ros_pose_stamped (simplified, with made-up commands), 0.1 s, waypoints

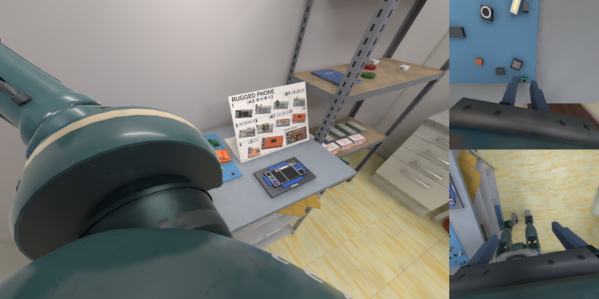R 328 -130 370, 0 0 -100, 0 -100 0, 110. L -75 490 47, 0 0 -100, -37 -93 0, 26. Base. Head 58 43. Camera 73 70 564, 39 62 -68, 85 -53 0
right_pose: {position: {x: 0.3279, y: -0.1300, z: 0.3696}, orientation: {x: -1.000, y: 0.000, z: 0.000, w: 0.000}}
right_gripper: {position: 0.1100}
left_pose: {position: {x: -0.0749, y: 0.4904, z: 0.0468}, orientation: {x: 0.983, y: -0.186, z: 0.001, w: 0.002}}
left_gripper: {position: 0.0257}
base: {forward: 0.0000, left: 0.0000, turn_left: 0.000}
head: {pan: 1.015, tilt: 0.749}

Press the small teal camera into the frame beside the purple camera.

left_pose: {position: {x: -0.0811, y: 0.4919, z: 0.0418}, orientation: {x: 0.983, y: -0.186, z: 0.001, w: 0.002}}
base: {forward: 0.0000, left: 0.0001, turn_left: -0.001}
head: {pan: 1.009, tilt: 0.747}
